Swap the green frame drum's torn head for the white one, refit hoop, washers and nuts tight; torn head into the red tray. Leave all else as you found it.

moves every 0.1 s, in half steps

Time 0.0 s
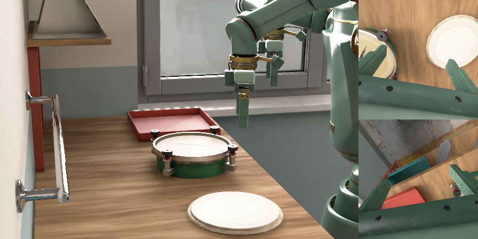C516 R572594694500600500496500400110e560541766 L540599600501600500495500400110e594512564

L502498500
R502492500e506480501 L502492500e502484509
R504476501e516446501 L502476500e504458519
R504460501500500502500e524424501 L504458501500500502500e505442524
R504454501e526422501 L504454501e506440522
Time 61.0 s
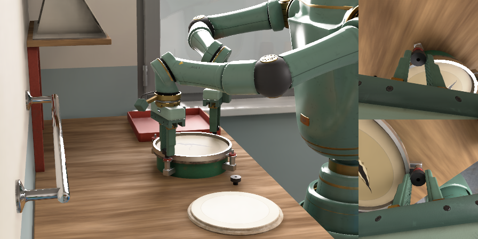C516 R527625667500600500529500596025e520561739 L494626615500600500455500589027e552565573

R502498500500384500500 L500498500500384500500
R502498500500384500500 L500498498500384500500
R502498500500384500500 L500498498500382500500
R502498500500384500500 L500498498500382502500
R502498500500384500500 L500498500500384502500
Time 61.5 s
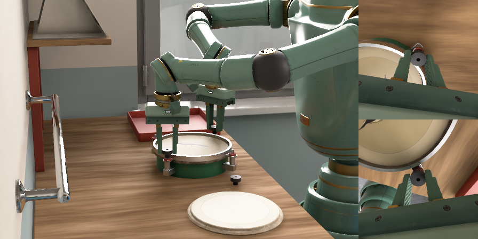C516 R527625667500600500420500560025e517551737 L494626615500600500401500487027e551561573

R502498500500382500500 L500498500502382500500
R500498500500384500500 L500498500502384500500e497478497
R500498500500384500500 L502498498500384500500
R500498500500384500500 L502498500500384500500
R500498500500384500500 L502498500500384500500
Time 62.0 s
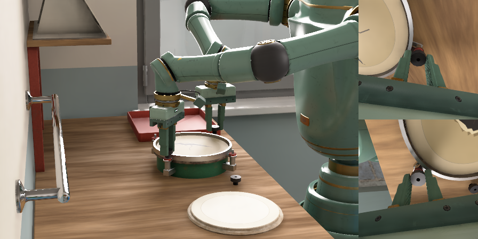C516 R527625667500600500411500454025e516542734 L494626615500600500468500405027e550556573

R500498500500382500500 L502498500500382500500
R500498500500382500500 L502498500502382500500
R500498500500384500500 L502498502502384500500
R500498500500384500500 L500498502500384500500
R500498500500382500500 L500498502502382500500
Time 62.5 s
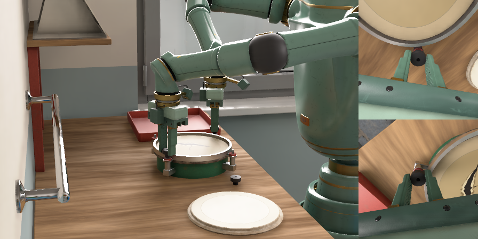C516 R527625668500600500503500400025e516534730 L494626615500600500571500430027e549552573

R500496498500382500500e503466476 L502498502502382502500e497472503
R500496498500382500500 L502498502500384502500
R500496498500392502500 L502498502502392500500
R500496500500434502500 L502498502502434500500
R500496500500478500500 L502498502500478500500
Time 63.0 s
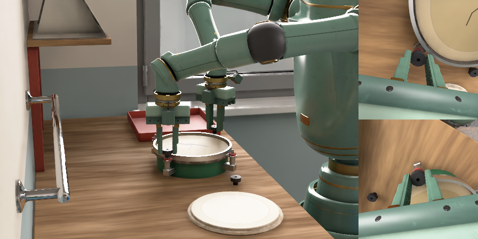C516 R527625668500600500577500436025e517527726 L494626615500600500600500507027e549546575

hold
hold
hold
R500498498500550502512 L502498502502550500511
R500498498500600502500 L502498502500600500500
R502498500500616500500 L500498500500618500500
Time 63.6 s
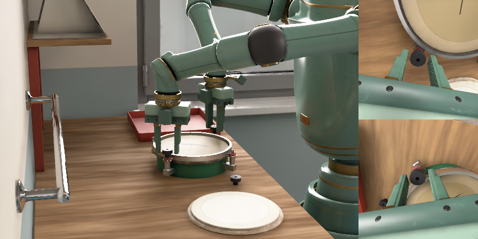C516 R527625667500600500550500413037e517529727 L494625615500600500596500473038e549548574

R502500502500618500500 L500500498500618500500
R502500502500618500500 L500500498498616500500
R502500500500616500500 L500498498498618500500
R502500500500616500500 L502498500500618500500e503514497
R502500500500616502500 L500500500500616500500
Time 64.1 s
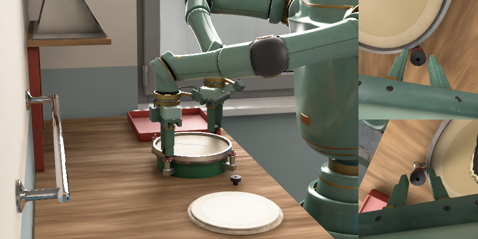C516 R527625668500600500443500418037e516537732 L494625615500600500516500401038e550554573

R500500500500616502500 L500500500500616500500
R500500500500616500500 L502498500500616500500
R502500500500618500500 L502500500498616502500
R502500500500618502500 L500500500498618502500
R502500500500616502500 L502500500498618500500
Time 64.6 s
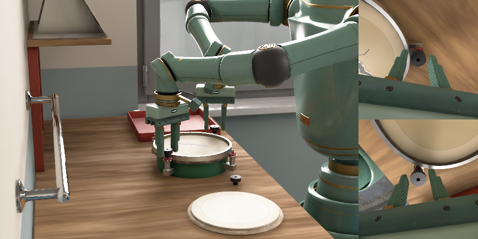C516 R527625667500600500401500515037e517546736 L494626615500600500418500442038e551559573

R502500500500616500500 L502498500500616500500
R502500500500616500500 L500498500500616500500
R500500500502616500500 L500498500498616500500e502508500
R500500500502616500500 L502500500498616500500
R500498500500616502500e506528508 L500500500500616502500
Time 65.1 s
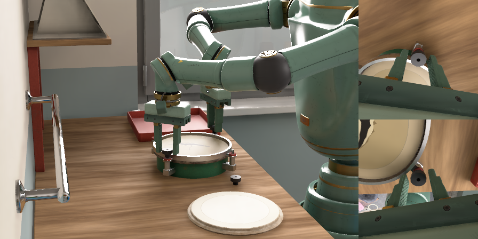C516 R527625667500600500470500596037e518555738 L494625615500600500412500548038e552563573

R502498500500616502500 L502500500500618500500
R502500500500618500500 L502498500500618500500
R502502500500616500500 L500498500500616500500
R500500500502616502500 L500500500500616500500
R500498500502616502500 L502500500500616502500
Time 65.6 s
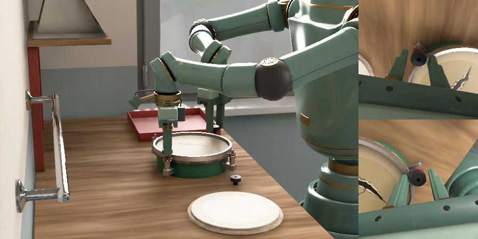C516 R527625668500600500565500576037e521565740 L494625615500600500494500600038e553567574

R502500498500610500500 L502500498500610502500
R502500500500566500500 L500500500500566500500
R502500500500522500500 L500498500498522500500
hold
L502498500500500500500
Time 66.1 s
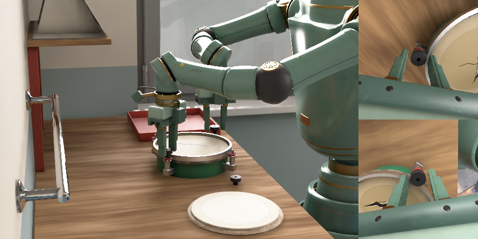C516 R527625667500600500598500522037e523570740 L494625615500600500555500584038e553569574

R500498500
L500500500
R500498500500492500485 L500500500500492500485
R502498500500450500500 L500498500500450500500
R502500500500406500500 L502498500502406502500
R502500500500388500500 L500498500502386502495e498482491
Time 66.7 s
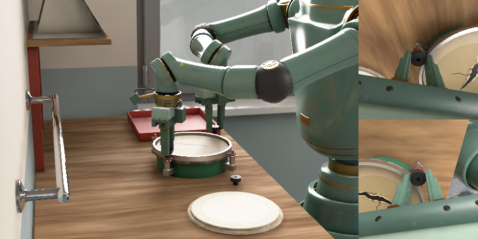C516 R527625667500600500582500557026e521566740 L494626615500600500521500598026e553568574

R502500500500384500493 L500498500500382500500
R502500500500382500504 L500498500500382500500
R502498500500382500500 L500498500502384500500
R500498500500382500500 L500498498502382500500
R500498500500384500500 L500498498502384500500
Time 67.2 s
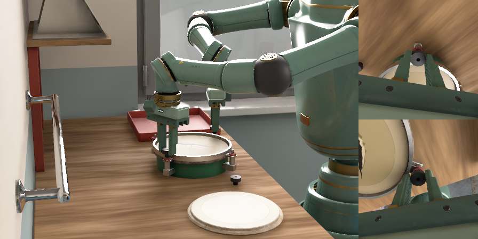C516 R527625667500600500485500599026e519556739 L494626615500600500421500561026e552564573

R500498500500384500500 L500498498500382500500
R502498500500384500500 L500498500500384500500
R502498500500382500500 L500498500500382500500
R502498500500384498500 L502498500500384500500e494478499
R502498500500382498500 L502498500502382500500
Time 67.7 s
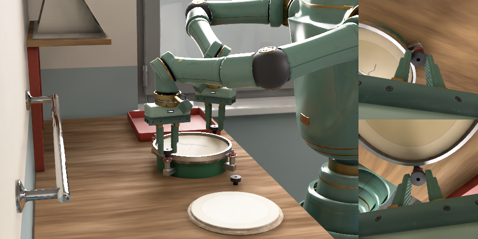C516 R527625668500600500409500540026e517547736 L494626615500600500406500466026e551559573

R500498500500382500500 L502498500502382500500
R500498498500384500500 L502498500500384500500
R502498498500384500500 L502498500502384500500
R502498498500382500500 L502498500502382500500
R500498500500384500500 L502498500502382500500
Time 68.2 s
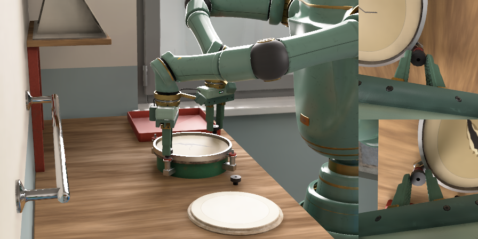C516 R527625668500600500431500427026e516538732 L494626615500600500501500400026e550555573

R500498500500382500500 L502498500502382500500e495476503
R500498500500384500500 L502498502502384500500
R500498500500384500500 L502498502502384500500
R500498500500384500500 L502498502502384500500
R500498500500384500500 L502498502502384502500
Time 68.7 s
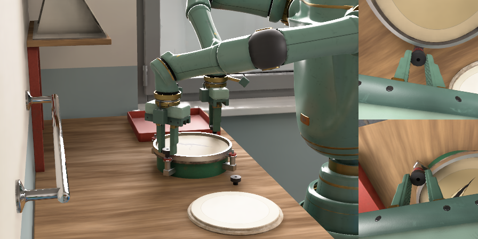C516 R527625667500600500536500407026e517530728 L494625615500600500591500458026e549549574

R500498500500392500500 L500498502502392502500
R500498500500432500500 L500498502502432500500
R500498500500476500500 L500498502500476500500
hold
hold
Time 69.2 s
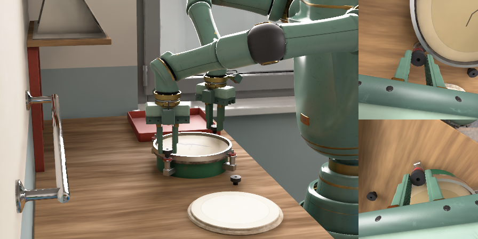C516 R527625668500600500578500437026e517527726 L494625615500600500600500509026e549547575

R500498500500546500511 L502498500500550502512
R500498500500594500500 L502498500500600502500
R502498500500610500500 L502498500500616500500e503516495
R502500500500610500500 L500498500498618500500
R502500500500610500500 L500500500498618500500
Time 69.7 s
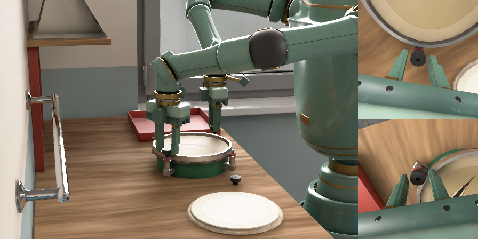C516 R527624667500600500512500401037e517532729 L494625615500600500574500433038e549550573

R502500500500610500500 L500500498500616500500
R502500500500610500500 L500500498500616500500
R502500500500610502500 L500498500498618500500
R500500500500608502500e500520508 L502500500498616500500
R502500500500610500500 L502500500498616500500
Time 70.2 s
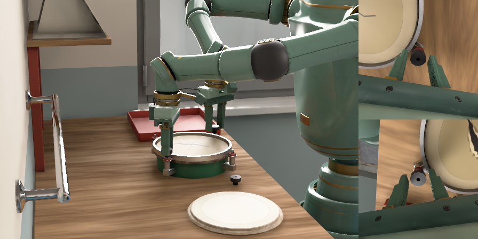C516 R527624668500600500420500440037e516539733 L494625615500600500472500404038e551556573

R502498500500610500500 L502500500500616500500
R502500500500610500500 L502498500500618500500
R500500500500610500500 L500498500498618502500e502510498
R500500500502610500500 L500500500498616502500
R502500500502610500500 L500500500500618500500
